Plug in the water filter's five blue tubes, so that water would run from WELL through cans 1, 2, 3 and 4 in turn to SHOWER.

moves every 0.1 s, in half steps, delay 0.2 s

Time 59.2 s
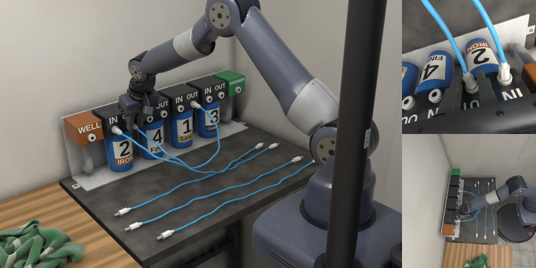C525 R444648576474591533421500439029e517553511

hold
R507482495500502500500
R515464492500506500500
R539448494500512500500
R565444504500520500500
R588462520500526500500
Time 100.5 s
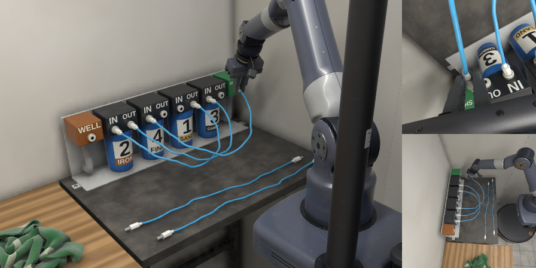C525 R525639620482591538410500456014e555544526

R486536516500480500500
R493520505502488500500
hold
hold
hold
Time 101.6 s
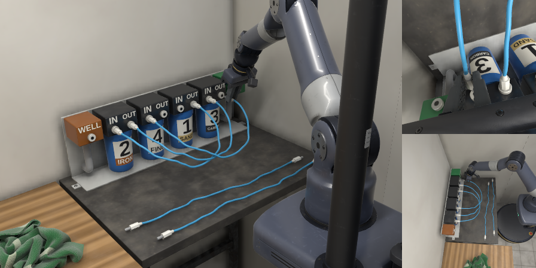C525 R520648626474590534421500439014e553553535

R490498512
R490498512
R492498511502500502500
R491498509
R495496507
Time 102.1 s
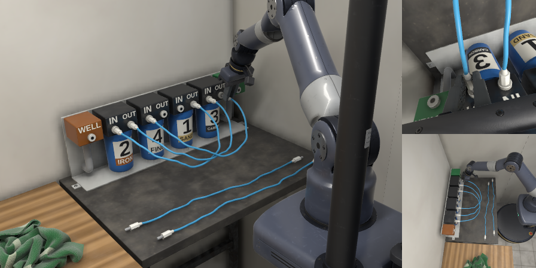C525 R517648629474591533421499439014e552556537

hold
hold
R492496511504502501500
R487496518505502503500
R483496523507500503500
R482496525507500505500
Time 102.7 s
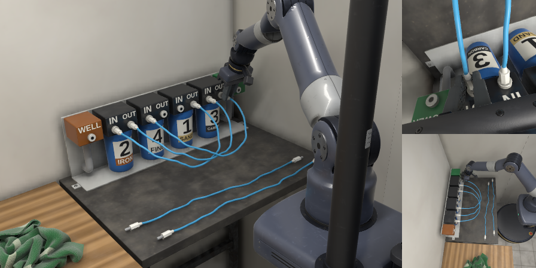C525 R517648630474591533421500439014e552557538

R482496525
R483496523
R483496523
hold
R490496514504500501500
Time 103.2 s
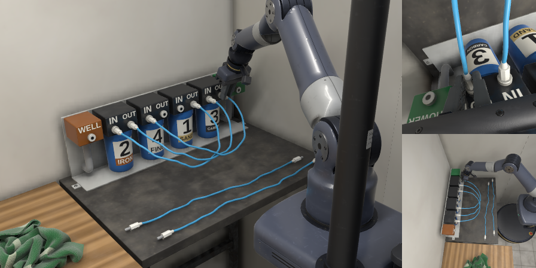C525 R515648631473591533421499439014e551559540

R499496504504500499500
R502498500502502500500
R504498497500502500500
hold
hold
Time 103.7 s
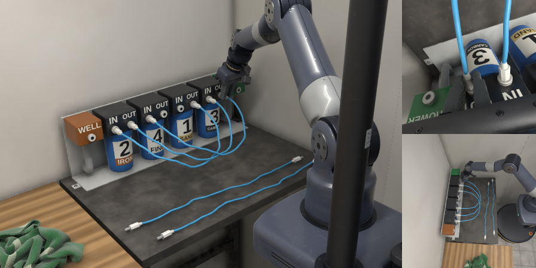C525 R515648631474591533421500439014e551558539

R501498496
R503498495500500500515
hold
hold
hold
R500498500
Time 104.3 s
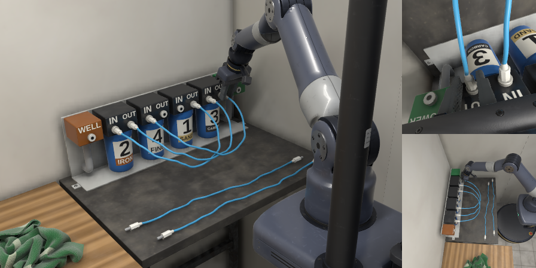C525 R516648631474591533421500439028e551558539

hold
hold
hold
R505482493500504500500
R512464484500508500500
R529448469500518500500
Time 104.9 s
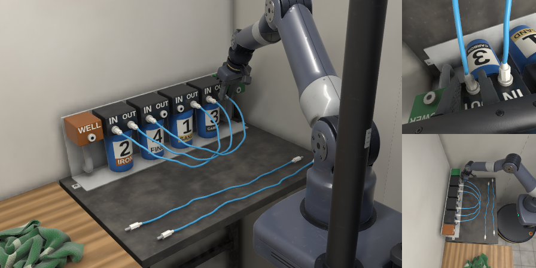C525 R516648631474591533421500439029e551558539

R546446456500528500500
R556462446500534500500
R562484443500536500500
R564496445500538500500
R562498445500538500500
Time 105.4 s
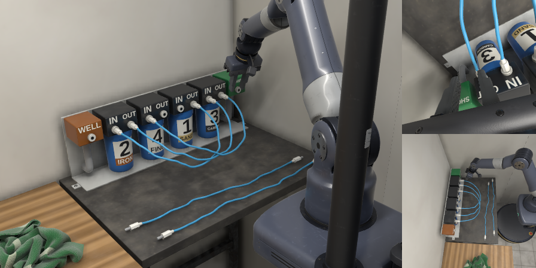C525 R526637621482591538409499459029e555546528

R562498445500536498500
R564500443500538498500
R562500443500538500500
R562500445500538500500
R560502448500538500500
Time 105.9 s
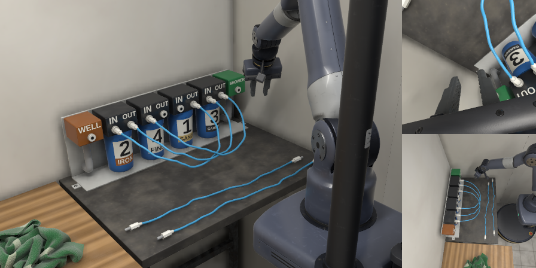C525 R543637606497591542400500494029e560536516

R559508450500538498500
R553514455500538498500
R544522460500538500500
R537530466500538500500
R533538468498538500500
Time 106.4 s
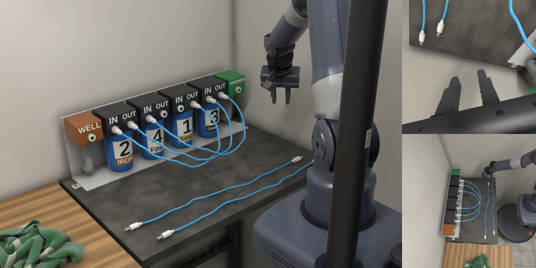C525 R559640592512591541404500529029e563531508

R526548475498536500500
R521556480500536500500
R514564486500538500500
R509570491500538500500
R505578495500538498500
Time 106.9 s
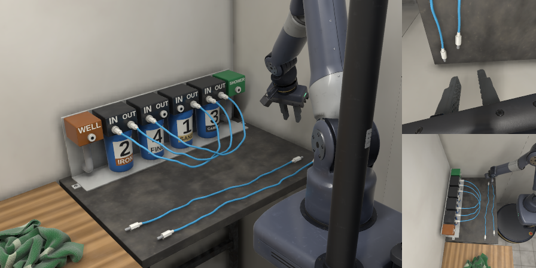C525 R566653586525591534420500560029e562534513

R502578498500536498500
R500566498502532500500
R500546498502522500500
R502522498500512500500
hold
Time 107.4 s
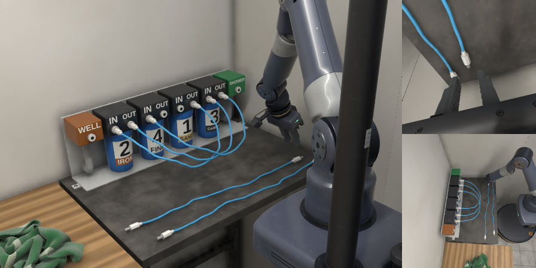C525 R567672585535591524443500582029e557546529

hold
R500500498
R502502500
R504516501
R509534503500498502500
R511546502
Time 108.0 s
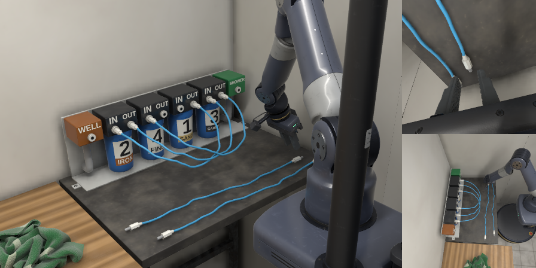C525 R567674585536591523446500584029e556548531

R512550502
R511542502
R507530503502500500493
R502518502
R500510500
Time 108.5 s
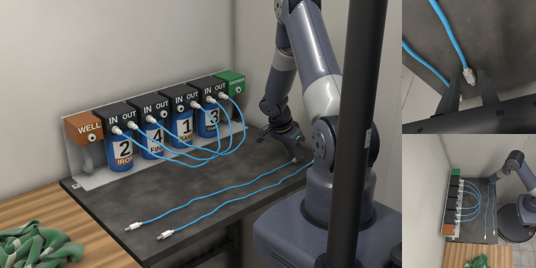C525 R570685586535591523445500584029e556556538

hold
hold
R502500498500500500478
hold
hold
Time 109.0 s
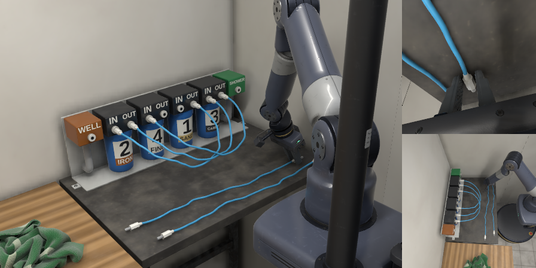C525 R570688587535591524445500584022e556558540

hold
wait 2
R498484502500496500500
R497462505500490500500
R494432511500484500500
R490408514500478500500
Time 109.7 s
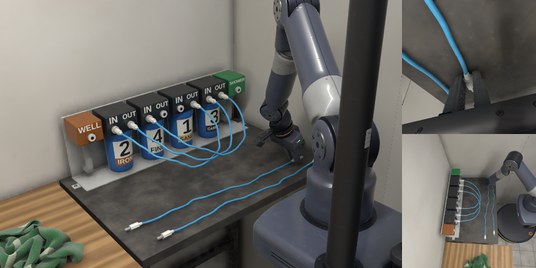C525 R570687587535591524444500583014e556557539

R488396516500474500500
R488396516500474500500
R484396517500474500500
R478398516500472500500
R466406516500468500500
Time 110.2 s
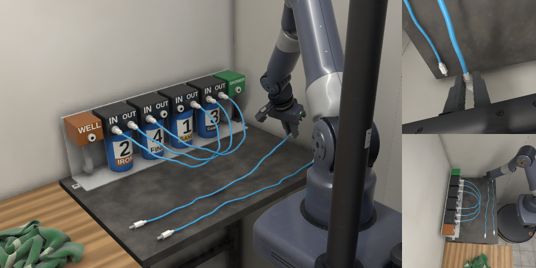C525 R567663590529591531428500570014e559542525

R453420512500466500500
R439438510500464500500
R428454508500462500500
R423474502500462500500
R415484502500464500500
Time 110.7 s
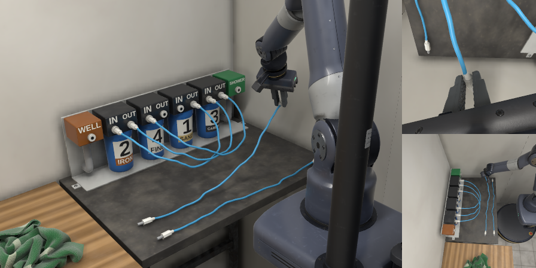C525 R556640594519591538411499545014e560532510

R411492500500464500500
R409498499498464500500
R409498499500464502500
R406498497500462502500
R408498497500462502500
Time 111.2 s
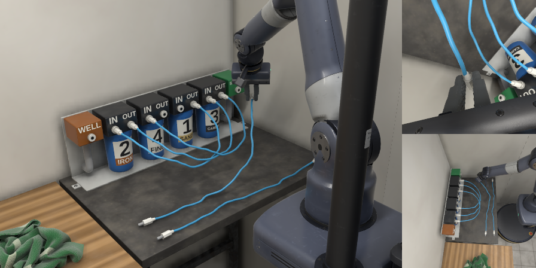C525 R533636594506591542401500512014e555532508

R409500499500464500500
R409500499500464500500
R409502499500464502500
R417508501500464502500
R426518506500464500500
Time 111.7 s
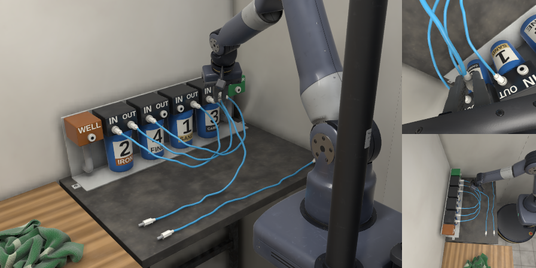C525 R507636594491591541403500478014e547535510

R437534514500464500500
R452546518500466502500
R470546517500472502500
R484536513500480500500
R495518507500490500500
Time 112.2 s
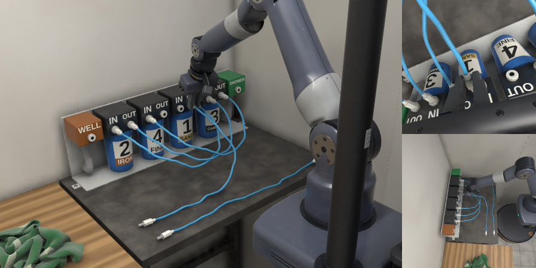C525 R488643597477591536415500447014e539543518

R500504500
R502498498
hold
hold
R499498506
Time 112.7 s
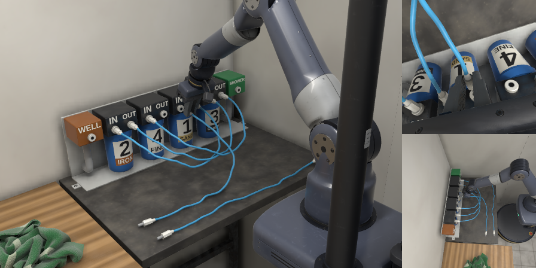C525 R485648599474590534421500439014e537547521

R494498513
R492498513
R490498512
R492498511500500502500
R492498511
R495496509502500502500
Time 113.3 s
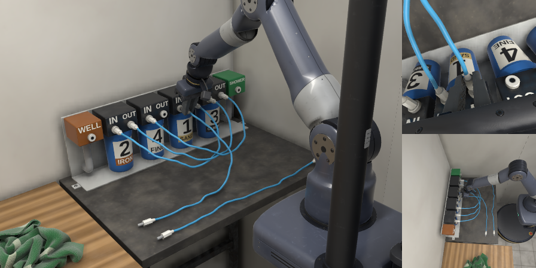C525 R483648602474591534421500439014e536549523

hold
hold
R492496513505500503500
R485496521
R483496523505500503500
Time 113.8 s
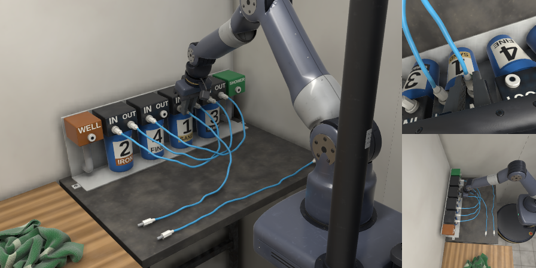C525 R483648602474591533421500439014e536550524

R482494525507500505500
R480494528
R478494530509500507500
R478494530
R483494523507500505500
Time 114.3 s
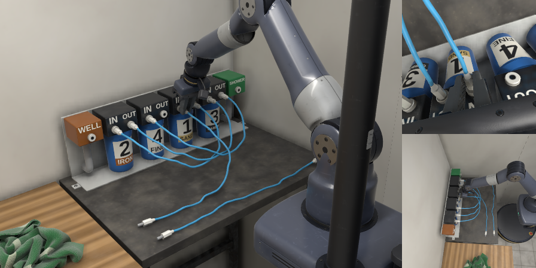C525 R482648604474591533421499438014e535551525

R492494513505500503500
R499496504502500502500
R502496500
R506496497502500500500
hold
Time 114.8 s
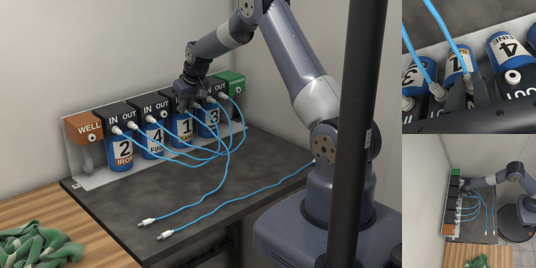C525 R481648605474591533421499438014e535551525

hold
R504496497500502500515
hold
hold
hold
R502500498
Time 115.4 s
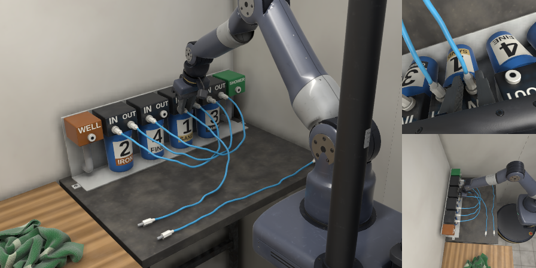C525 R481648604474591533421500439026e535551525

hold
hold
hold
R505482495500498500500
R510464484500494500500
R508448460500486500500
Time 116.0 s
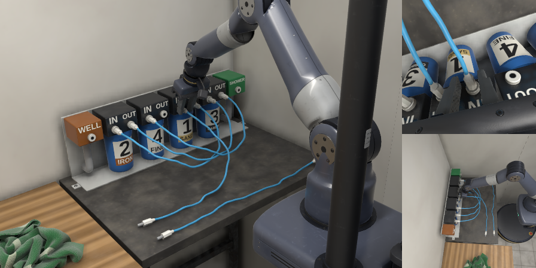C525 R481648604474591533421500439029e535551525

R504444437500478500500
R490460414500472500500
R480484402500470500500
R475496397500468500500
R475498397498468500500
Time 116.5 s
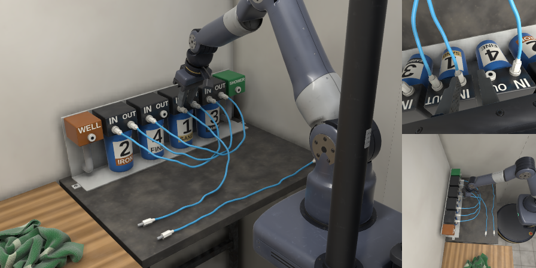C525 R482637591469591529431500428029e540541515

R475498397498468500500
R473500397500468500500
R473500397500468500500
R475498397498468500500
R475498397498468500500
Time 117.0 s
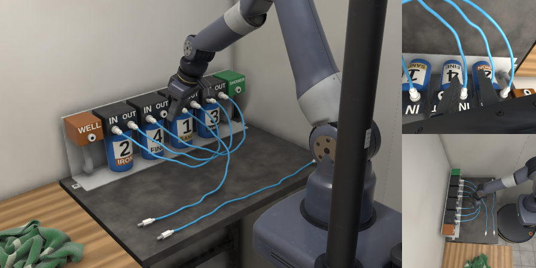C525 R474637563462591519456500410029e541534502

R473498397498468500500
R474500399498468500500
R476502399500468502500
R476512405500466502500
R479524410498464500500
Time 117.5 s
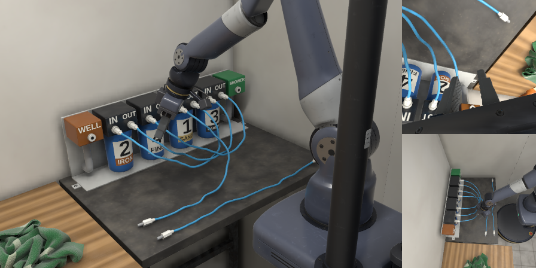C525 R467637535459591507484500401029e541530492

R482542426498464500500
R486558439498464500500
R491576459500464500500
R496590472500464500500
R500598486498466500500
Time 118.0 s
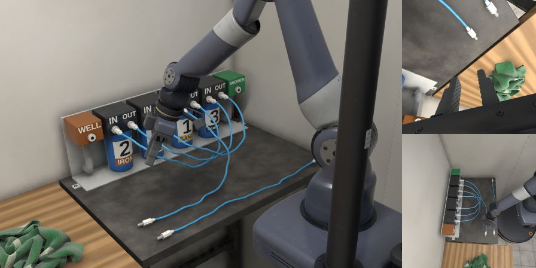C525 R461646513458591493517500401029e535532489

R503594495498468500500
R504574499500476500500
R504548499500484502500
R502520500
hold
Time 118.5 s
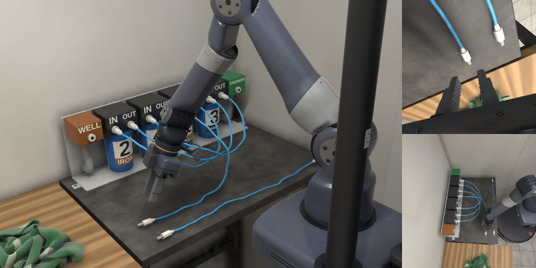C525 R460671510463591480545499411029e518545499

R502498500
hold
hold
hold
R502498502
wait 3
R498516498500498500500
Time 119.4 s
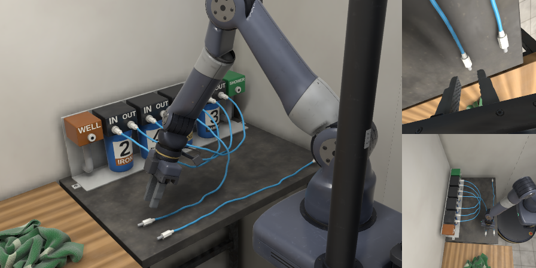C525 R460673510462590480547500412029e517547501

R496536499502496498500
R493548497502496498500
R493550495500496500500
R495542495
R497532496500500500493
R500518498
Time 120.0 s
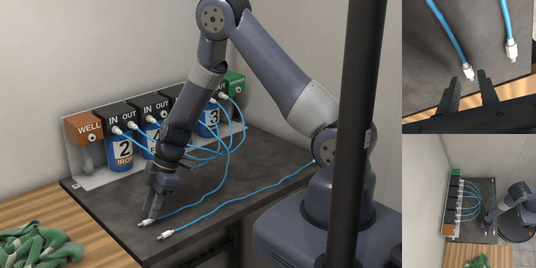C525 R458683509464591479550500413029e511554503

R500510500
hold
hold
hold
R502500500500500500478
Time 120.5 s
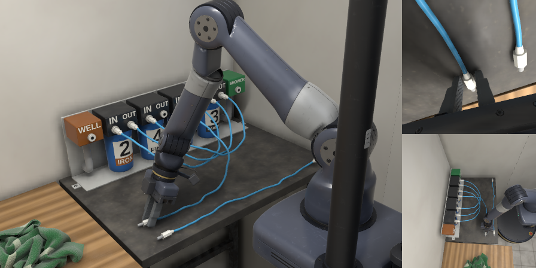C525 R457688509464591479550500413022e508558505

hold
hold
hold
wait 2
R504482499500506500500
R502458500500514500500
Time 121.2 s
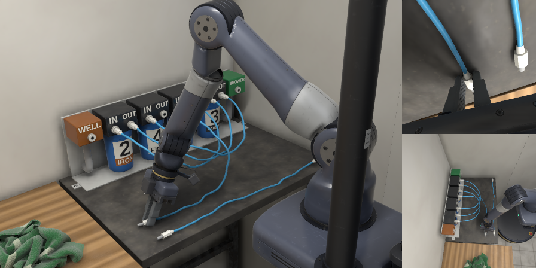C525 R457688509464591479550500413014e508558505

R500424500500524500500
R502400500500534500500
R502388500500538500500
R500386502500538500500
R497392507500538500500
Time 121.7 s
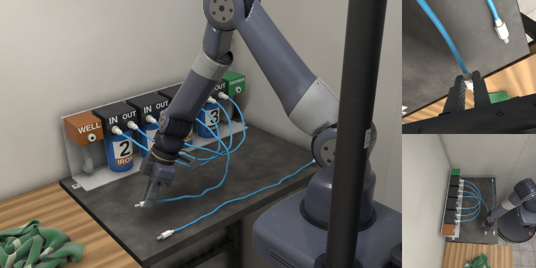C525 R457670509460591487531500405014e516547498

R492404511500538500500
R483414521500540500500
R476430530500540500500
R466446540500540500500
R457458549500540500500
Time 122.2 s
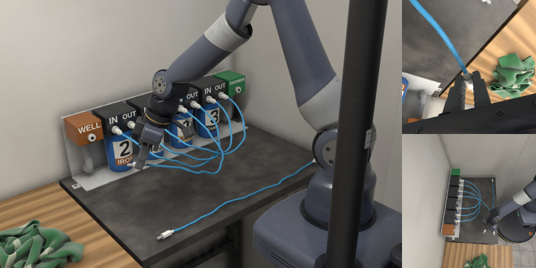C525 R455644512458591502495500400014e532532487

R451472561500540500500
R446484567500538502500
R439492573500538502500
R435498575500540500500
R439506575502540500500
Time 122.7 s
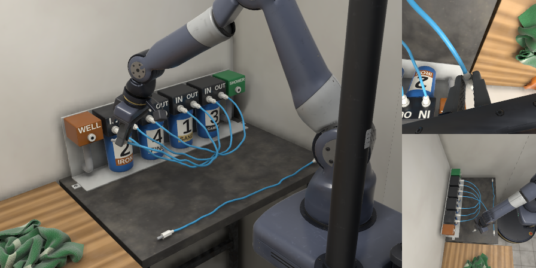C525 R442636527462591516460500408014e529534488

R444514570502540502500
R451532561500540502500
R460546551500538500500
R474548537502528500500
R485538521502520502500
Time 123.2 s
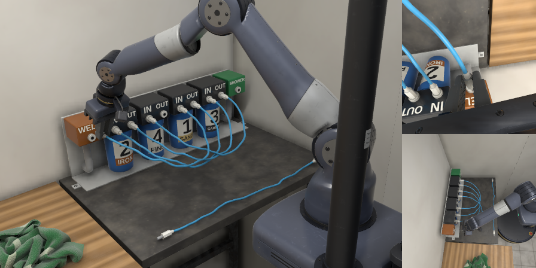C525 R426641546471591529429500429014e513548496

R495520509500510502500
hold
hold
hold
hold
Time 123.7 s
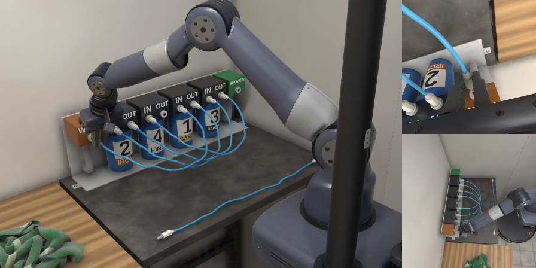C525 R423648550474591533421500439014e506557499

hold
hold
R504498499
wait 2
R499498506500502500500
R492498513
R490498516
R492496513
R494498513502500502500
R494498513
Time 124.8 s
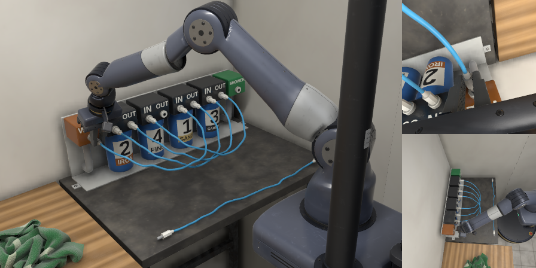C525 R421648552475591533421500439014e504559500

hold
R497494507
hold
hold
R492494513503500504500
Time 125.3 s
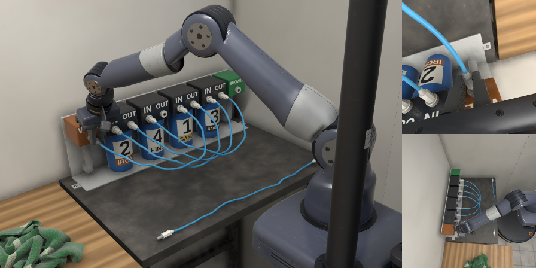C525 R420648554475591533421500439014e503561501

R487494520505500505500
R485494523
R482494527505500505500
R480494528507500507500
R482494527
R484494525
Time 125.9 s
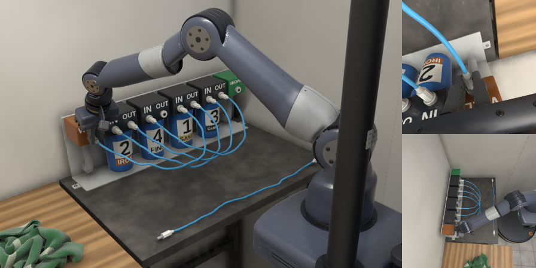C525 R419648555475591533421501439014e502563502

R483494523505500507500
R490494516503500506500
R499496506503500504500
R502496502500500502500
R504496499
